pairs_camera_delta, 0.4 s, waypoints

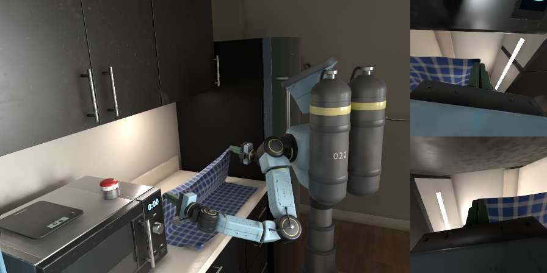R 151 66 1818, -77 -26 58, 2 91 42, 2. L -145 237 1284, -74 -31 60, 20 -95 -25, 2. Camera 1678, -7 -96 -26

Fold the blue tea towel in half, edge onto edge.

R: position x=-1 y=+2 z=+2 rotation rx=-0.2 ry=+0.1 rz=-0.3 grip=-2 | L: position x=-1 y=+3 z=+1 rotation rx=-0.2 ry=+0.0 rz=-0.6 grip=-2
